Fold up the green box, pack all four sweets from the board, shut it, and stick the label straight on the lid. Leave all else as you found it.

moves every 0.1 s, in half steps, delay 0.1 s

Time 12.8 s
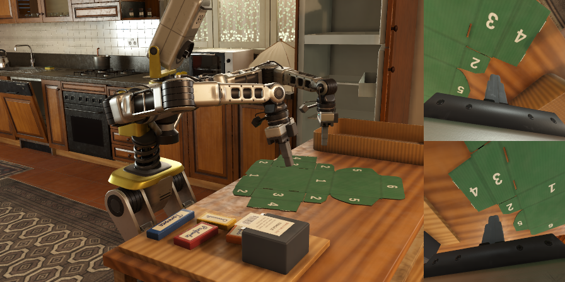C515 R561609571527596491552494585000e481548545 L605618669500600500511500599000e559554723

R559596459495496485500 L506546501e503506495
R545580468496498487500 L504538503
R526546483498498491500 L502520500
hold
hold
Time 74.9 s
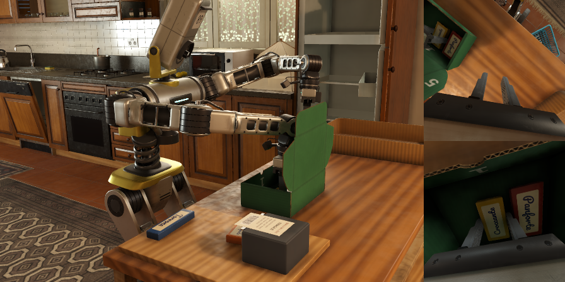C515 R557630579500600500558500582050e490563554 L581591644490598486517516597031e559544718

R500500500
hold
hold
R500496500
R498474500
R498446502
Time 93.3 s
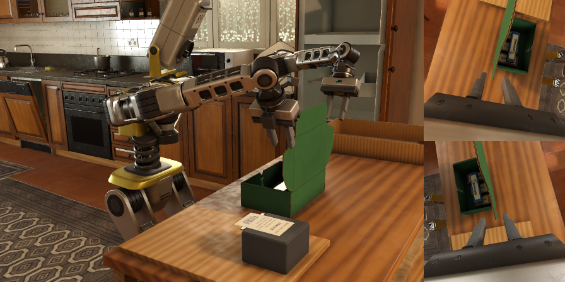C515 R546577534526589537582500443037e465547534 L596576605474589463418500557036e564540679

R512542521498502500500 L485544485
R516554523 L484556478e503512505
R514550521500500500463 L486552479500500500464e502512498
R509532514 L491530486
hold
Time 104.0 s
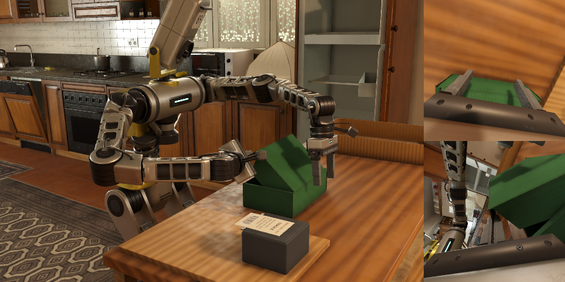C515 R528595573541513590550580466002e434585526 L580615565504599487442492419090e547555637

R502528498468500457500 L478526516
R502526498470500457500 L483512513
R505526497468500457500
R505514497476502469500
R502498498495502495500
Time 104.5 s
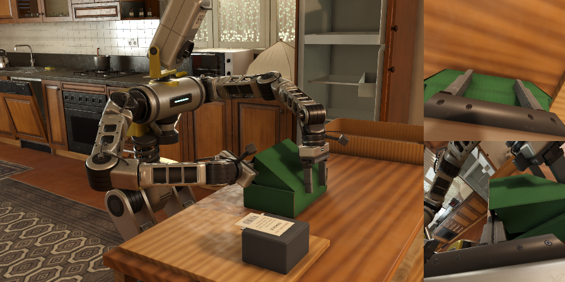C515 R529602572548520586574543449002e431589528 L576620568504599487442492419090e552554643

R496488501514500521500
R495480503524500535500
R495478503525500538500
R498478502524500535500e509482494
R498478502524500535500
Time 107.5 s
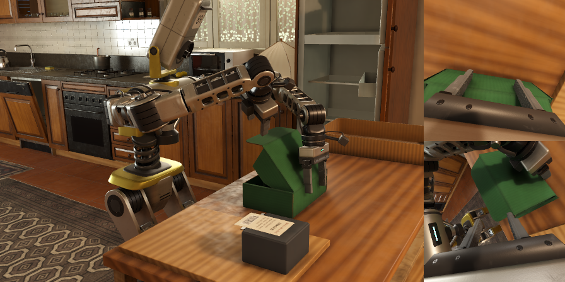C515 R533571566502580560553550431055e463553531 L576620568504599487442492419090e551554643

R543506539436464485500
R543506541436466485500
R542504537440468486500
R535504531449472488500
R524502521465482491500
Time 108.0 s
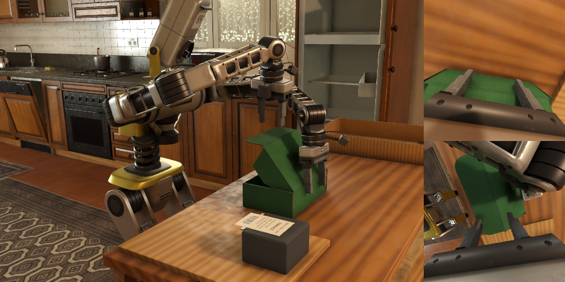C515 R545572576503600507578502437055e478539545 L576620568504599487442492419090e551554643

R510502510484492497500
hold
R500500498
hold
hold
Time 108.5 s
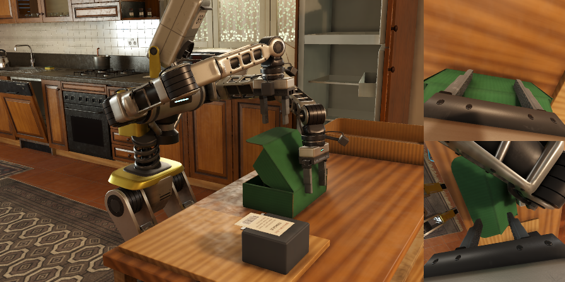C515 R547572578505600496581493442055e481536550 L576620568504599487442492419090e551554643

R493526507
R486552511500498498500
R481562513495498493500
R481558513492500488500
R486548511487500481500e480508478
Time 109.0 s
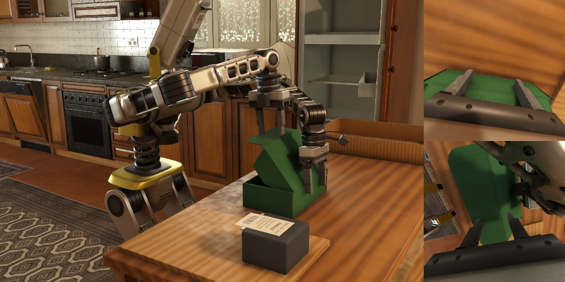C515 R543584581510599493581488443055e478541545 L576620568504599487442492419090e552554643

R490540508486500479500e481502482
R495540503486500479500e486504487
R502546498487500481500
R509552494489500486500
R514554489492500488500
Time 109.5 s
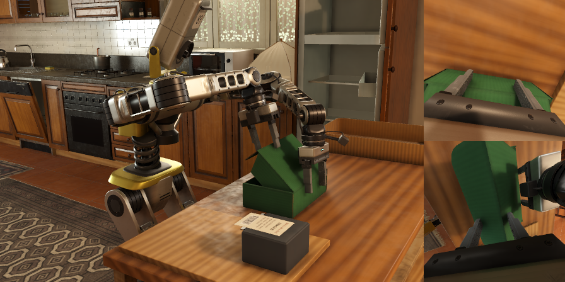C515 R542594582527595482578468446055e475542542 L576620568504599487442492419091e551554643

R512552490489500486500
R505546495485500481500
R498540502484500478500
R493532505486500479500
R488522510491500486500
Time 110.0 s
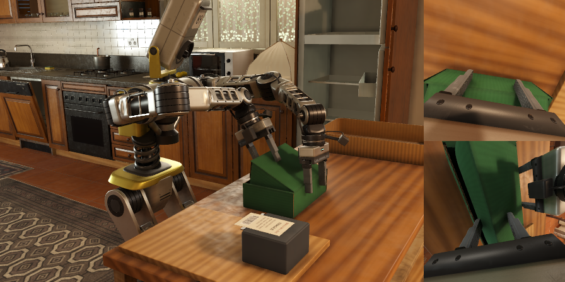C515 R543606581542586471571450451056e476546541 L576620568504599487442492419090e551554643

R481516515 L502498502500502500460
R481520513 L511486508498514502460
R484528509 L522470514495526503460
R488536508 L534454525491540502500
R491546506 L538444536489550502500
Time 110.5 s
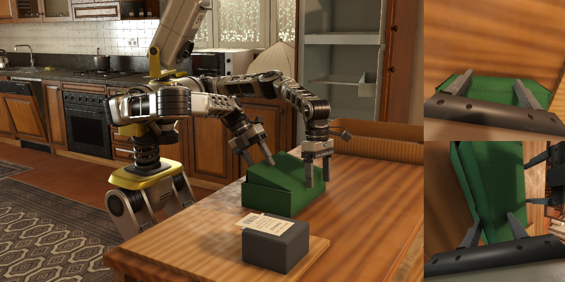C515 R539610584546583469568444453054e477549541 L578616570501599484432489428090e553553645

R496556501 L540448547487556502460
R500536498 L536454556488558500460
R500520500 L530462567486558499460
R498504502 L524470574484556499487e532492586
R493480505 L521476578482556497500e527494591
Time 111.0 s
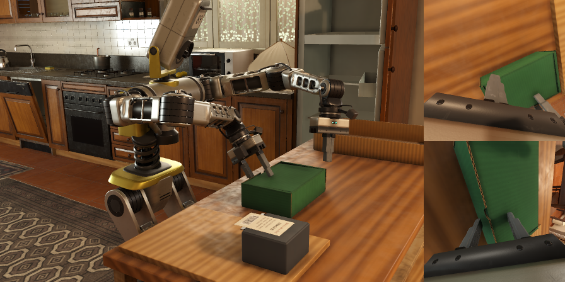C515 R539618584546583469568444452055e478553542 L588603587489596473404483478000e563549667

R489452506 L517478581480556496500e521500592
R484428497 L506480583481556494500
R477424481498500500500e463450482 L500484582479556494500
R469438449497500495500 L489488577479554494500
R463456419494500491491 L481494578477552491500
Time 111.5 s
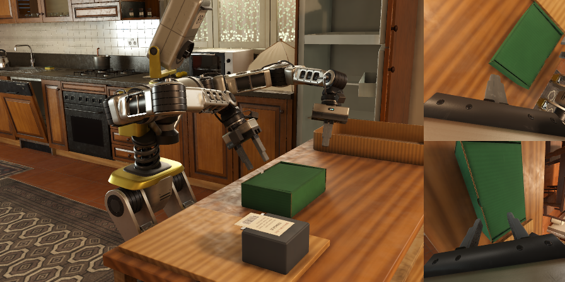C515 R534604582546583469568444453055e474546540 L590598607479591464404488526000e567550687

R457466396494502491500 L474496568479548492500
R455470387492502490500 L473498556481540492500
R456478383492500490500 L481500533489524496500
R456488381492500488500e367524472
R459500378492500488500e369530484
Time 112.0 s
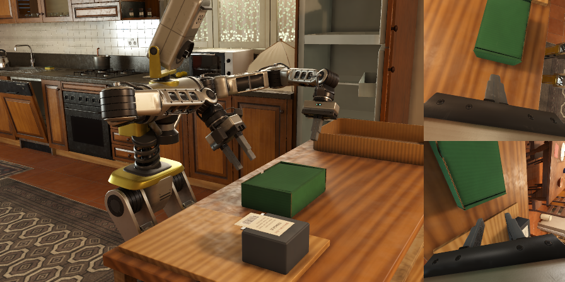C515 R522596550554575463562434457046e437547525 L584597621472587458418501557000e565554707

R463512378492500490500
R465524379492500490500
R466532381492502488500
R470538384492502488500
R471538388492500490500
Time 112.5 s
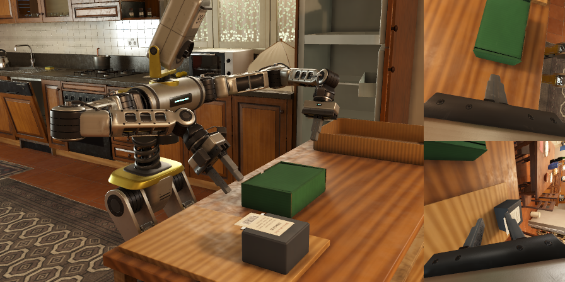C515 R513602518562566457554425462046e409558526 L584597621472587459418501557000e565554707

R476532406493500493500
R481524429495500493500
R491514464
R496506489
hold
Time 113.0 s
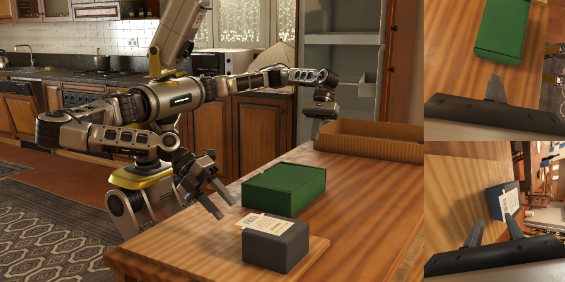C515 R509608503565562455551421465046e402561528 L584597621472587459418501557000e565554707

hold
hold
hold
R502498502
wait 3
R517502487
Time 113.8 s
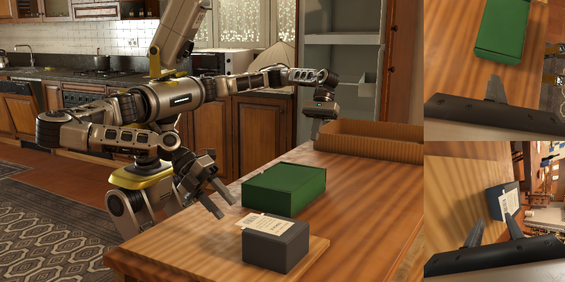C515 R509608503565562455551421465046e402561528 L584597621472587459418501557000e565554707

R531504476
R536504472e541490488
R534500474498500500500e537488489
R531496476e536488491
R531498478e532492492
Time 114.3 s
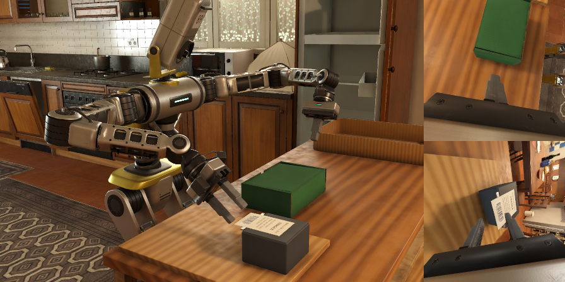C515 R516608498565562455551421465046e410559526 L584597621472587459418501557000e565554707

R526494481
R519492487500500500460
R509492494500500500460
R505496497500500500462
hold
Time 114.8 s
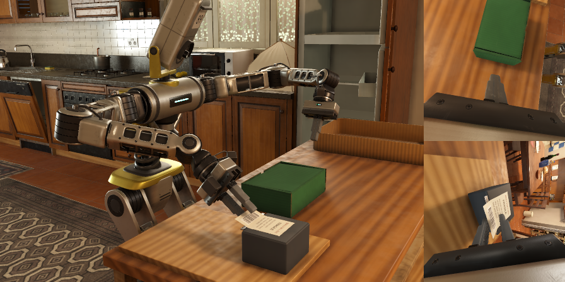C515 R522607494565561455551421465007e416558524 L584597621472587459418501557000e565554707

R500496500
R500476500
R500456500
R500438500
R500430502
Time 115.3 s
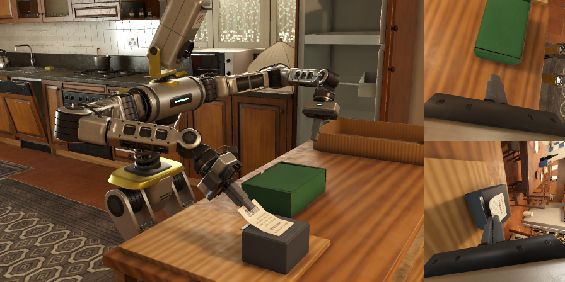C515 R522600493565562455551421465000e415556525 L584597621472587459418501557000e565554707

R505434507502498500500
R509444516502494502500
R518462532506482511500
R529480551512468523500
R545490574514454531500e560464498
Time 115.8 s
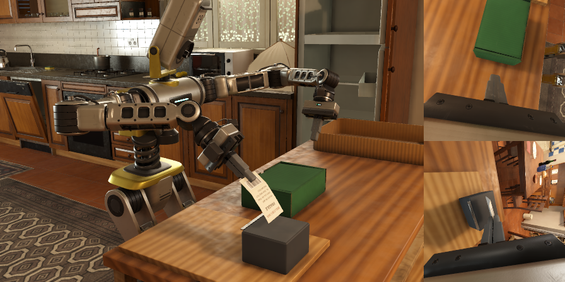C515 R524586497565565460556424467000e416552525 L584597621472587459418501557000e565554707

R554494596512446533500e573462500
R556496607508442530500e581468504
R554500609505442525500 L498500498
R550502610502442519500 L494500491
R545504611500442510500 L485500481
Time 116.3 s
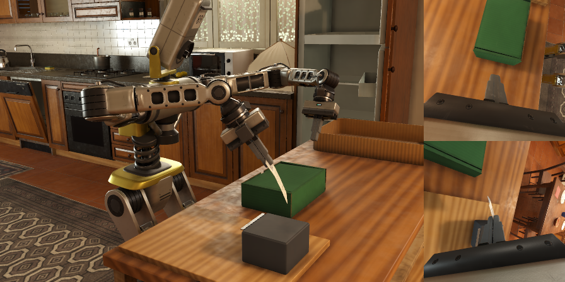C515 R538585525553585499585447500000e439544526 L584597620472587459418500557000e565554706

R541506612500442498500 L476500469
R537510611504440491500 L469500459
R535512613507440483500e534524503 L465500452500502500500
R533512612513442476500e532532502 L463500450
R530512614520444473500 L466500455
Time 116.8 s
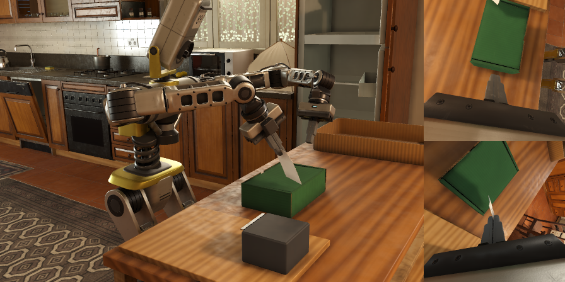C515 R548587552550582527573443539000e449547527 L578597612472587459418501557000e566554701

R527514609524446472500 L473500462
R521512590523456476500 L481498474
R516508564520468483500 L487500483
R509502534510482490500
L498500498
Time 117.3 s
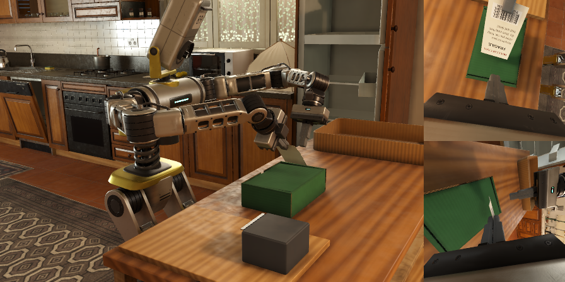C515 R554590578547563562538422550000e458561529 L571597603472587459418500558000e567553695

R500500502
hold
R498504500
R496518497502500502500
R495536495 L498500498
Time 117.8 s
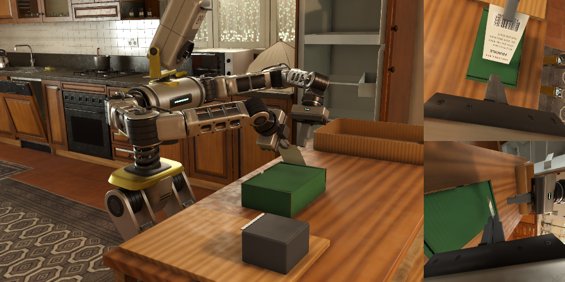C515 R555590579546561564535421550000e459562529 L571597603472587459418501558000e567553694

R490544488502502502500 L489506484e501494486
R483544480 L476512467e501494472
R481552474 L461518448e501496453
R484560477 L452524433
R489554484 L451532429500500502500
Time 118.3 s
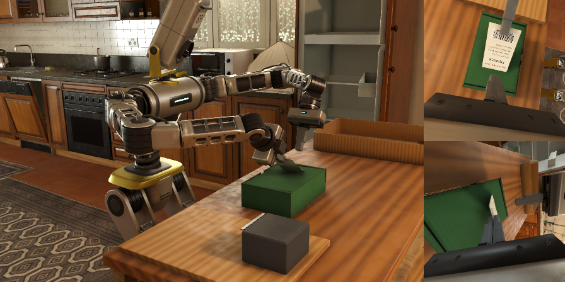C515 R551601576546561564537421549000e455568527 L566600596472587459418500558000e567553689

R494542491 L454540436
R499524496 L463542450
L473540462
L487538481
L497532493
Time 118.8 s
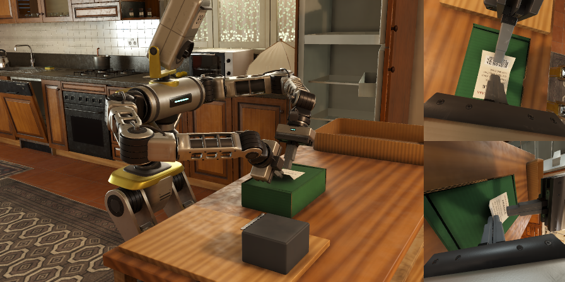C515 R550611573546561565536421549000e454572527 L555610581471587459418500558000e566556675

L500518500
R500498502500500500511
R502494502
R500494500
R491478486e491480494
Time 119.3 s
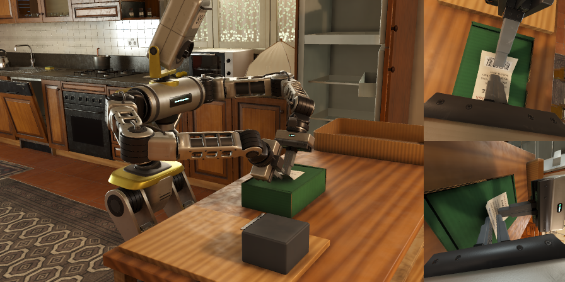C515 R550610574546562564537421550011e454572527 L555613580471586459418500558000e566558674

R476460465e474474489
R462438446
R457426439
R451430429
R444442420 L500506500
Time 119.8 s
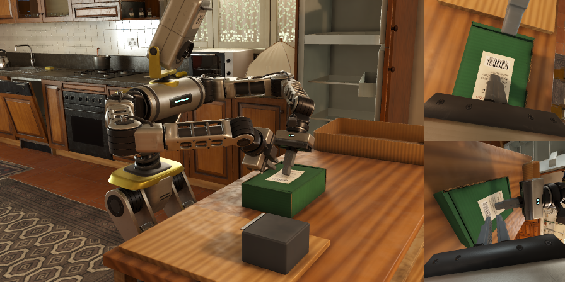C515 R542596562546562564536421550011e443565524 L555613580471586458418500558000e566558674

R443454417 L500490500
R446460422500500502540 L495472495
R459470441500500502540e471486500 L474474464
R471482462500498500540e482488500 L458496443
R487494481500500500510 L468522455
